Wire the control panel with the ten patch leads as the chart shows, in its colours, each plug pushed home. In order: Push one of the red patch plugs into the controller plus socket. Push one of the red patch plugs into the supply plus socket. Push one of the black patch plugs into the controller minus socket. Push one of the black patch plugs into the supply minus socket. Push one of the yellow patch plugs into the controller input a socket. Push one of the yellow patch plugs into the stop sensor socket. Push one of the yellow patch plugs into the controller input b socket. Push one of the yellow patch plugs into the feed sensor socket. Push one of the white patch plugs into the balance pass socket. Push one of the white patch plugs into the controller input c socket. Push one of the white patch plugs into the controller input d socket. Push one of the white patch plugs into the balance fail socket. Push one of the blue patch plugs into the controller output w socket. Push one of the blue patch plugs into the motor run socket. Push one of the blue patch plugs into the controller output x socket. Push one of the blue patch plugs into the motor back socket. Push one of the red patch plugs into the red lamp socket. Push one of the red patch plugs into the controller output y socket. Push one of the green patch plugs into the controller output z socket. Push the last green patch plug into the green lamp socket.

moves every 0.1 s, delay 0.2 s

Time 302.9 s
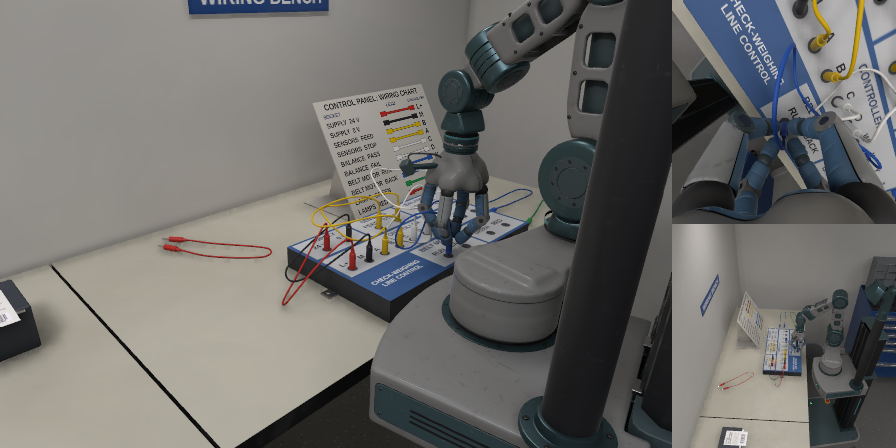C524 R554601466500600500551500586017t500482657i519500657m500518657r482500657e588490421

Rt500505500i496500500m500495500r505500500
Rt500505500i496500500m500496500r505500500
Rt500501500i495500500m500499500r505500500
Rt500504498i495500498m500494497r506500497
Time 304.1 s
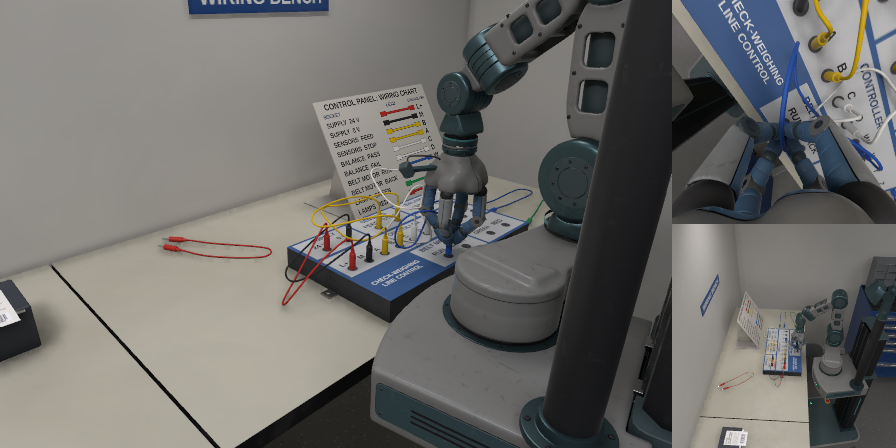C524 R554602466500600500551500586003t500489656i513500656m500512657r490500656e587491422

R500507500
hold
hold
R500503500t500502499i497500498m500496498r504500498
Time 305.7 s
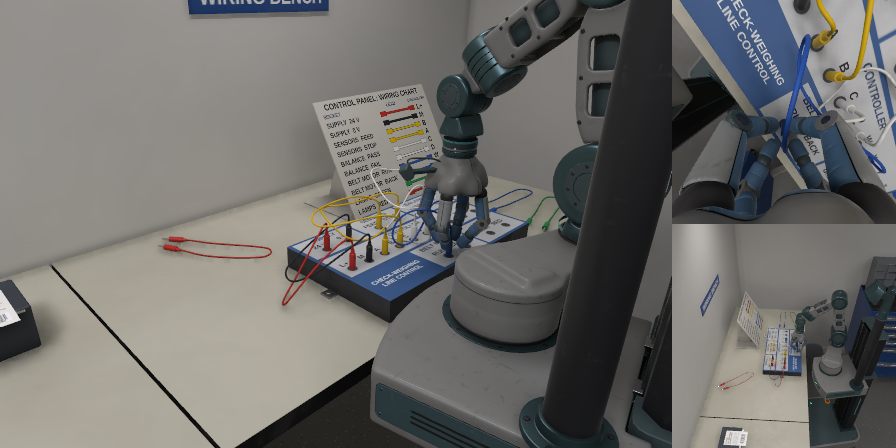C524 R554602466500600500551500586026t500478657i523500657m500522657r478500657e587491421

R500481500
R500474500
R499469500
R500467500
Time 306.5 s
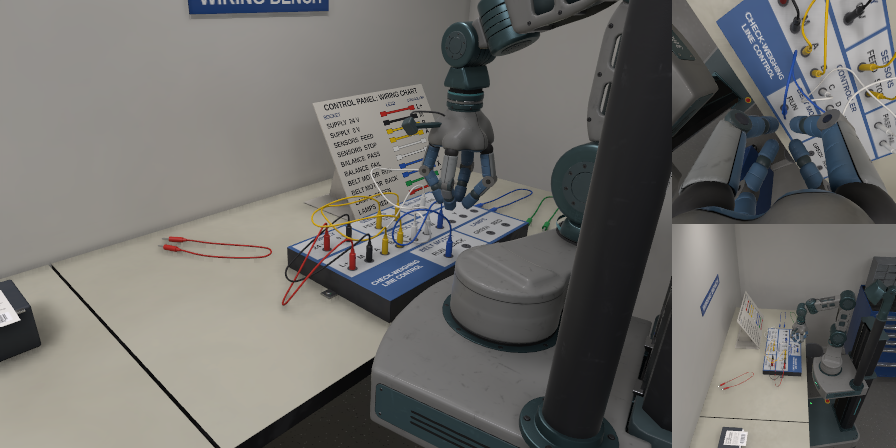C524 R554579466500600500551500586027t500477657i524500657m500523657r477500657e595491411

hold
hold
hold
B500500501
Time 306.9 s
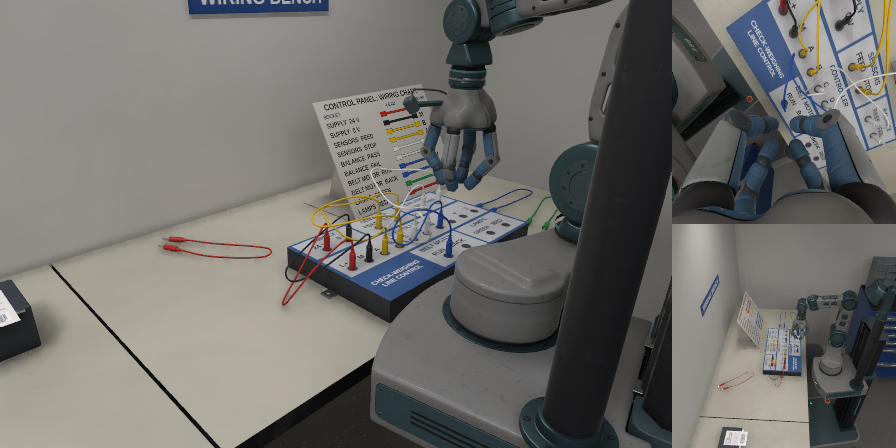C524 R554574466500600500551500586027t500477657i524500657m500523657r477500657e596491410

B499500507
R500500500 B497500517
B494500528
B492500539
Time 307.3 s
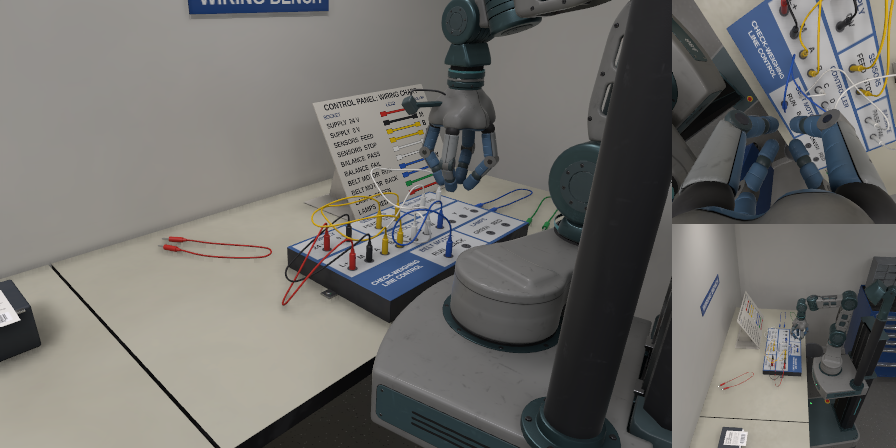C524 R553574466500600500549500587027t500477657i524500657m500523657r477500657e595491410

B490500549
R499500500 B488499558
B486499565
B484499570
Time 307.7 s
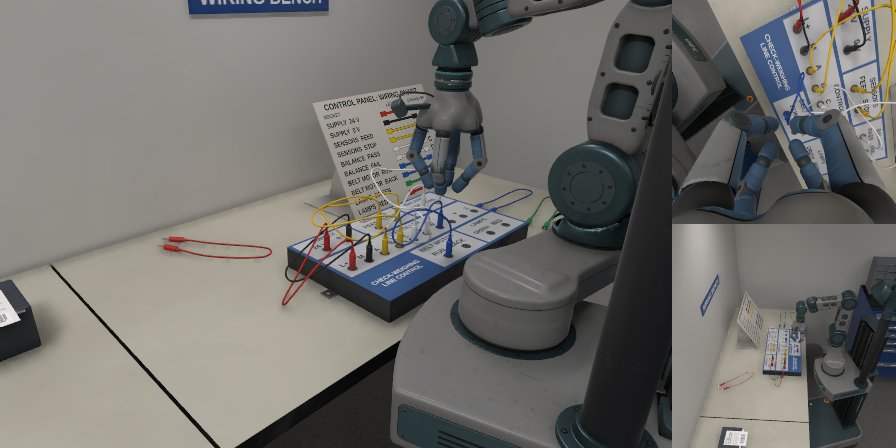C524 R545574460500600500536500593027t500477657i524500657m500523657r477500657e595491412

B484499574
B484499577
R499500500 B483499578
B483499577
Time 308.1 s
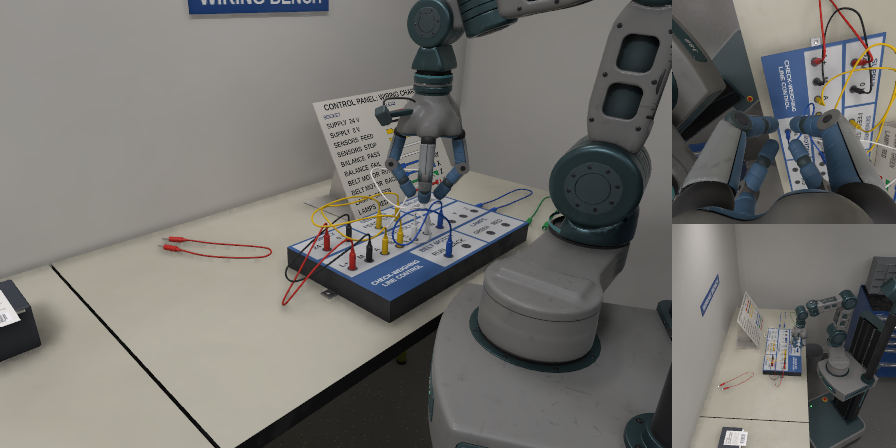C524 R535574450500600500515500599027t500477657i524500657m500523657r477500657e595491414

B484499574
B485499569
B487499563
B489499555
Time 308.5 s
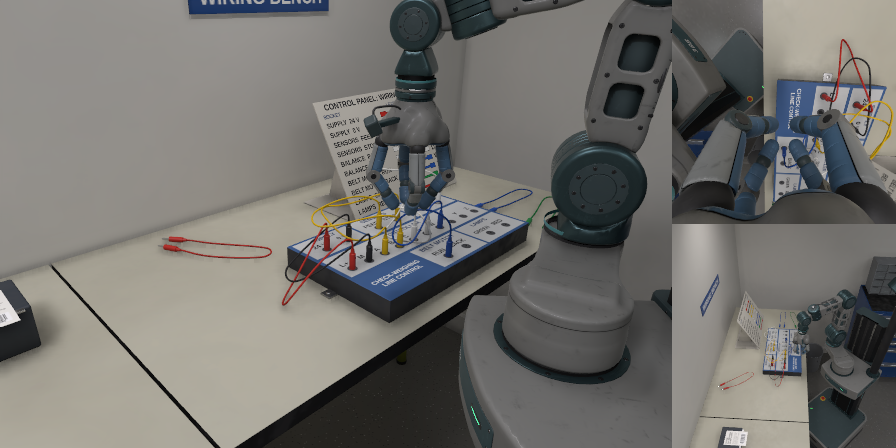C524 R528574437500600500492500600027t500477657i524500657m500523657r477500657e594491415

R500500500 B490499545
B492499534
B495500523
B497500511
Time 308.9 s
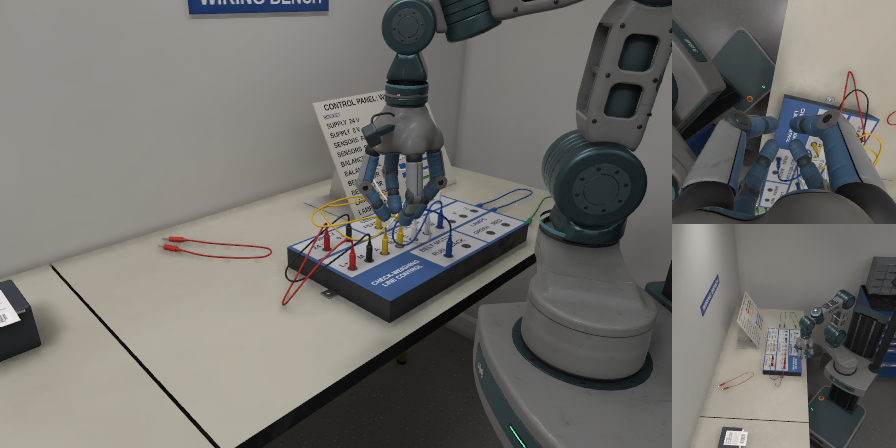C524 R525574428500600500478500597027t500477657i524500657m500523657r477500657e593491416

R500500501 B497500500
R501500501 B493500487
B487500474
B480500461
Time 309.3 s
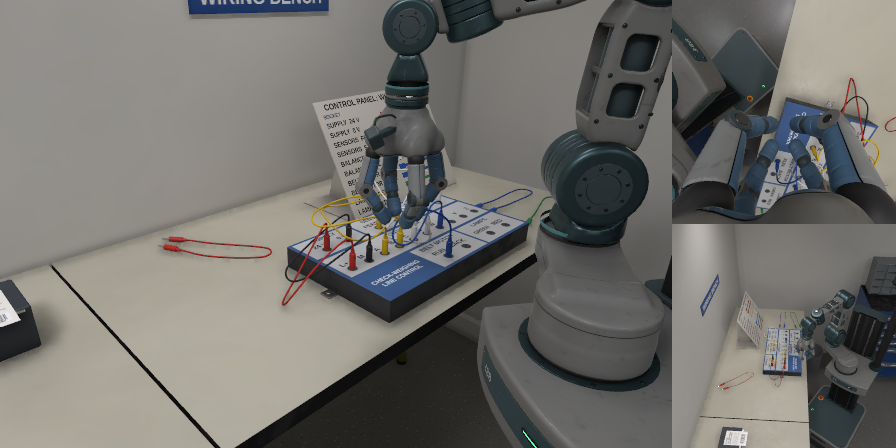C524 R526574428500600500477500597027t500477657i524500657m500523657r477500657e595491417

B474501451
B469501441
R501500501 B466502435
B463502429
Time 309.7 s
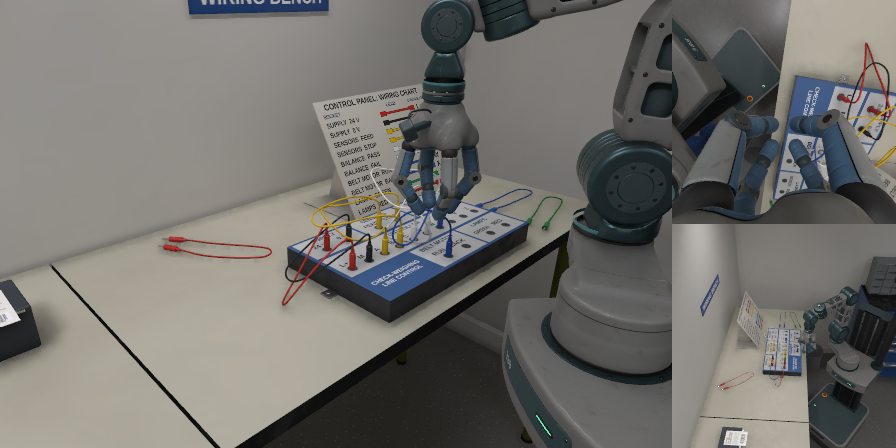C524 R545574439500600500491500600027t500477657i524500657m500523657r477500657e611491417

R501500500500501500500 B460503427
B460503427
B461502429
B464502434
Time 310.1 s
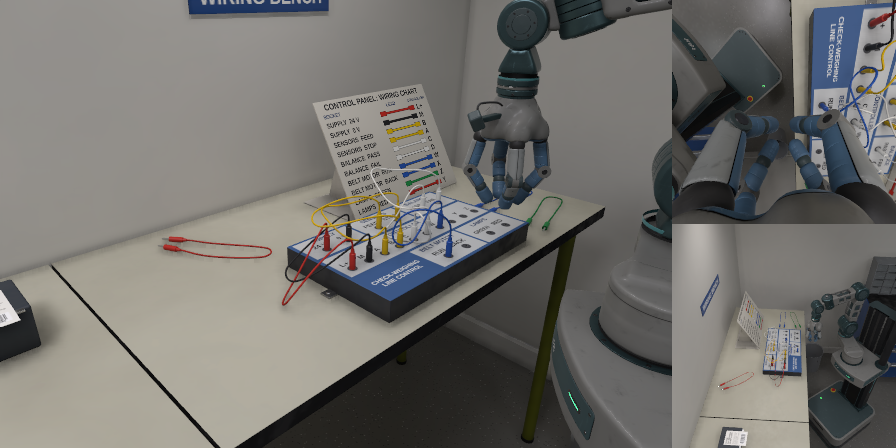C524 R578574449500600500515500599027t500477657i524500657m500523657r477500657e637491412

B467502439
R499500500 B472502447
B477501459
R498500500 B483501471
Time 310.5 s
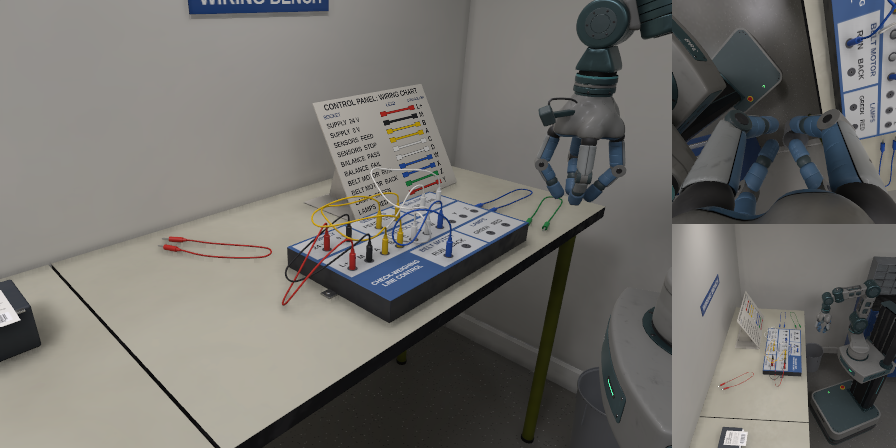C524 R606574451500600500533500594027t500477657i524500657m500523657r477500657e657491404

B490500483
B498500492
R498500500500499500500 B507500490
B517500478
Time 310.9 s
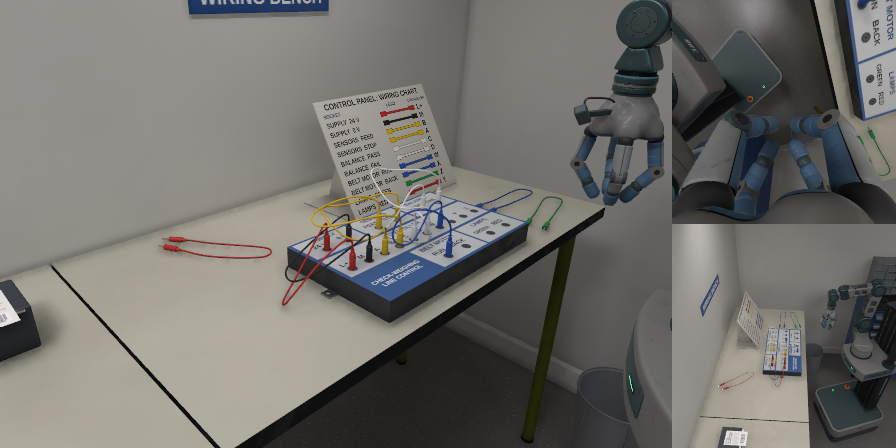C524 R615574451500600500539500592027t500477657i524500657m500523657r477500657e663491401

B526499463
B534499450
R500500501 B542498441
B548497434
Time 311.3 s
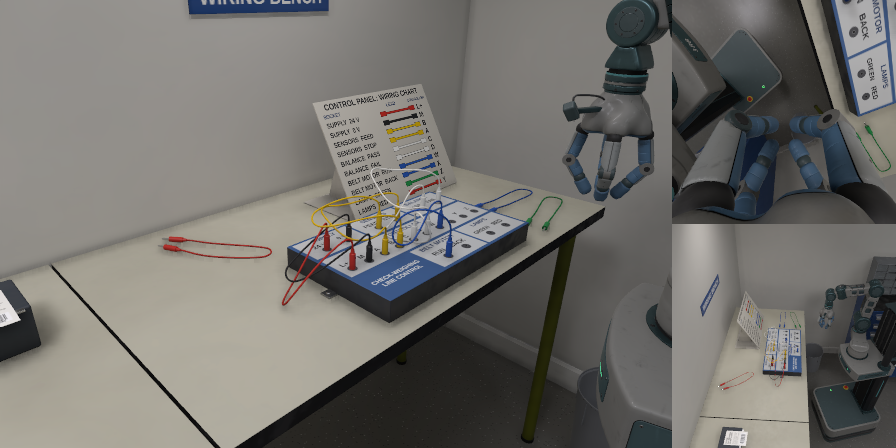C524 R613574458500600500548500588027t500477657i524500657m500523657r477500657e656491403

R500501501500501500500 B551497429
B552497428
R501500500 B551497429
B549497432
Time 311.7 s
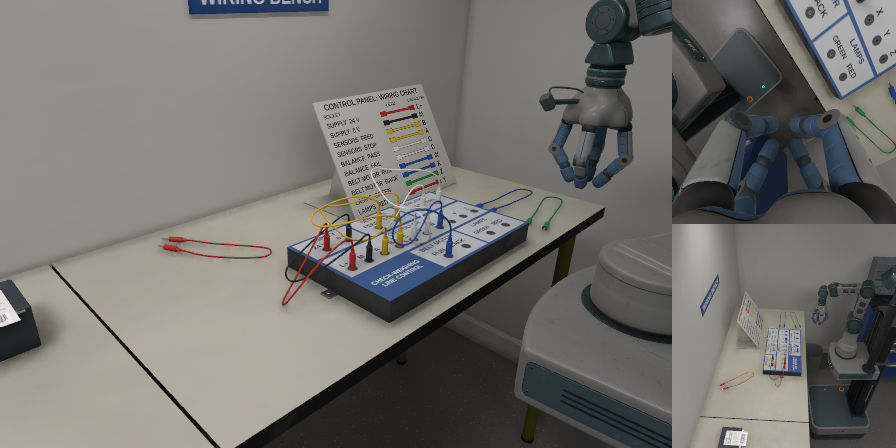C524 R613574474500600500566500575027t500477657i524500657m500523657r477500657e644491411

B545497438
B538498447
B530498460
B521499473
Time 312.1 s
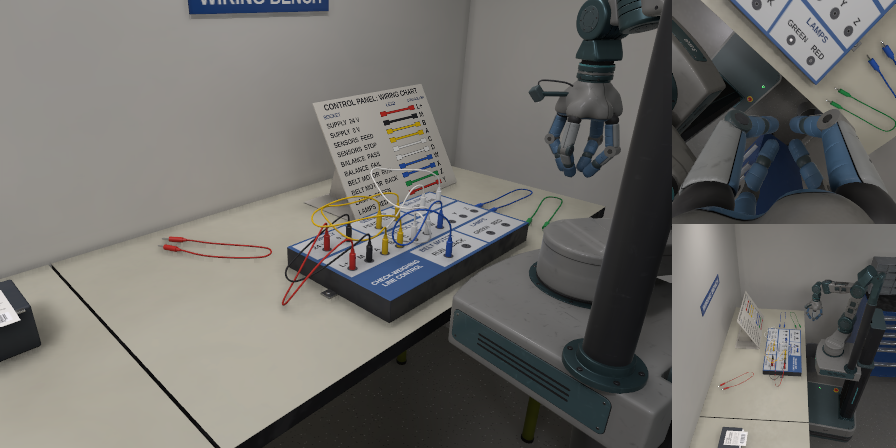C524 R617574488500600500579500561027t500477657i524500657m500523657r477500657e634491420

B512499486
R499499499500499500500
hold
R500500500500500500500
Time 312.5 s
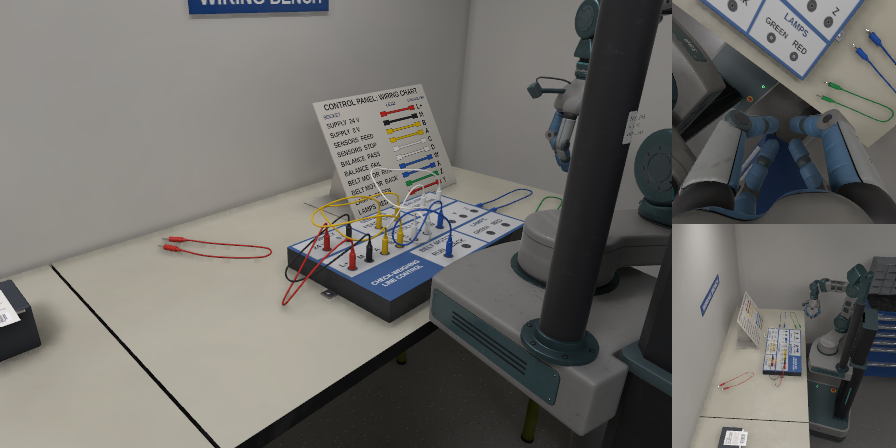C524 R618574492500600500582500557027t500477657i524500657m500523657r477500657e632491424

hold
hold
hold
R498496505495505501500m500499500 B500500500
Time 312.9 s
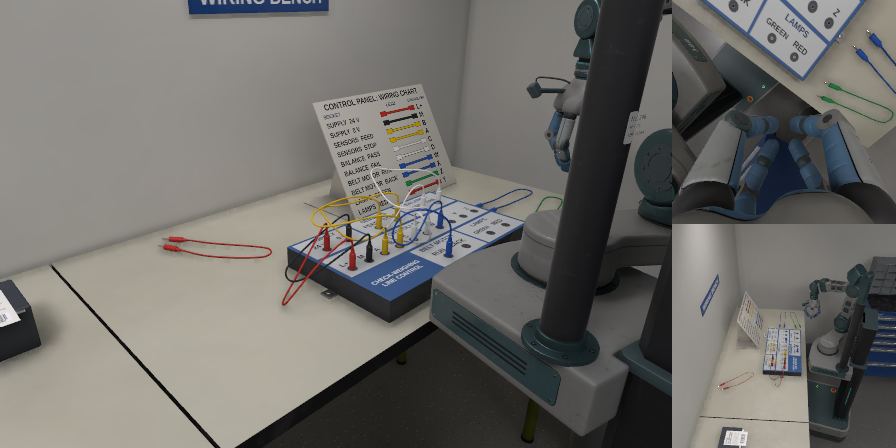C524 R618574492500600500582500557027t500477657i524500657m500523657r477500657e632491424

R496492510490511502500t500504498i494500497m500493497r506500497
R495493516485516503500t500502500i497500500m500498500r502500500
R495495518481520503500t500505498i492500497m500492497r507500497
R496498518482519501500t500509496i486500494m500486493r514500494
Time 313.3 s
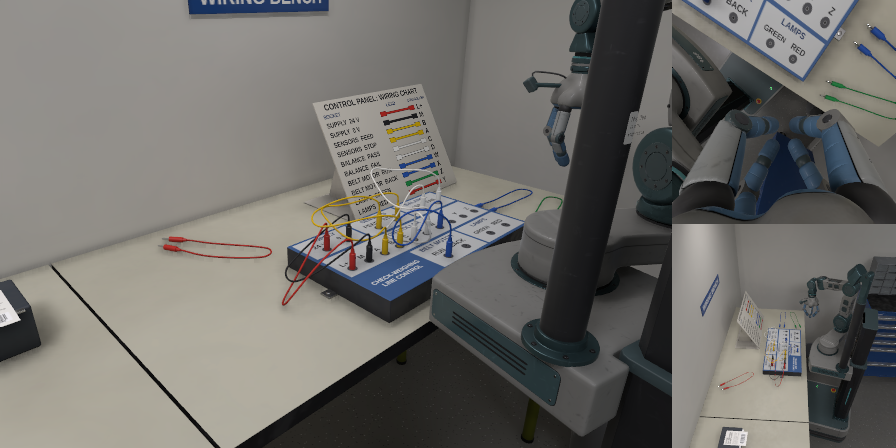C524 R616572496496599487589509544020t500479656i521500656m500519656r480500656e630491435

R497500516485516499500t500501500i500500501m500499500r501500500
R496501513487515499500t500496502i505500503m500506503r495500503
R496501513488514499500
R496502512489512499500
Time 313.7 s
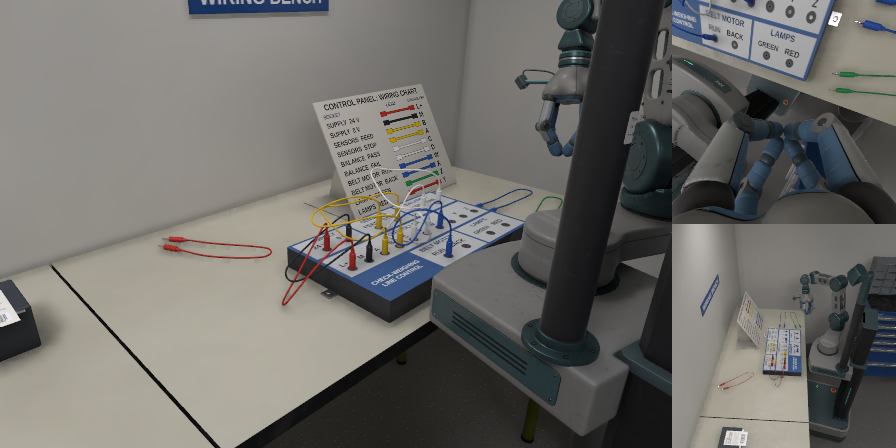C524 R614571502490594467597516517014t500482656i516500655m500515655r484500655e629492459

R495502511491511498500m500503501
R495502510492510497500
R496502510492510497500
R497503511492510498500
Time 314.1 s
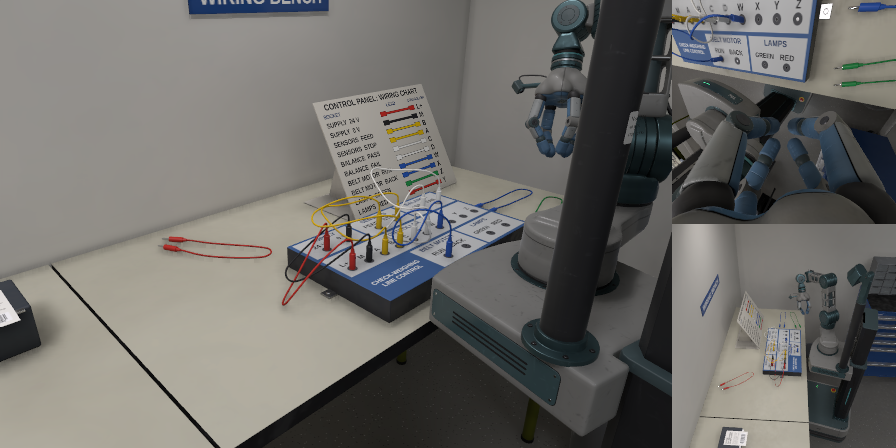C524 R613571506486589456599515498023t500479657i520500657m500521657r480500657e623493475

R497503510493509497500
R497503510493509496500
R497502510494509496500
R495502509494508496500
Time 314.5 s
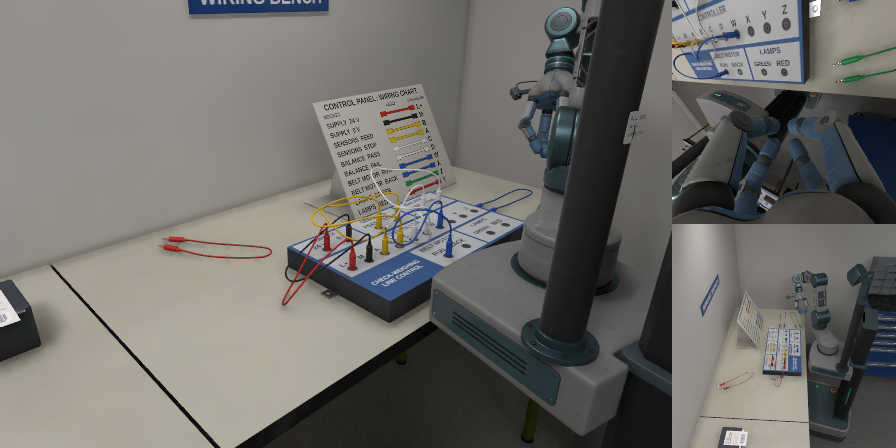C524 R611572511482584449598510482023t500479657i520500657m500521658r480500657e613495488

R496501509494508496500
R497502513493511494500
R494505521490517491500
R491508528488523488500
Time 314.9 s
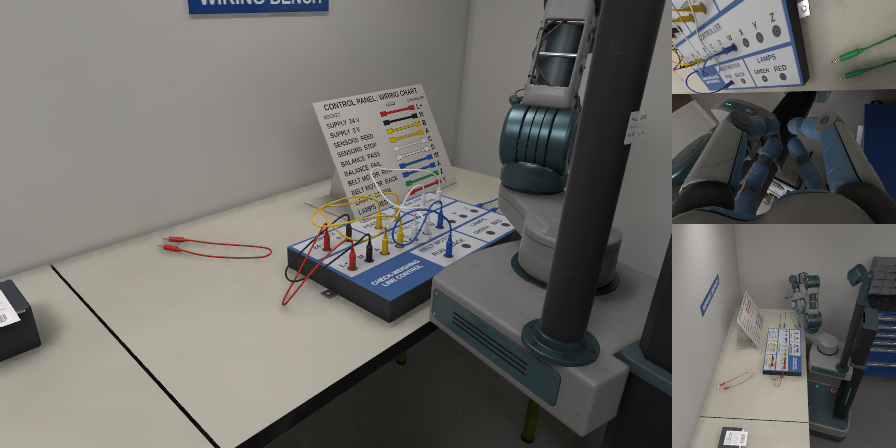C524 R609574515479580443595502468023t500479657i520500657m500521658r480500657e601497492

R488511531488525485500
R488515532490525484500
R490518531493525484500
R490520529495526485500
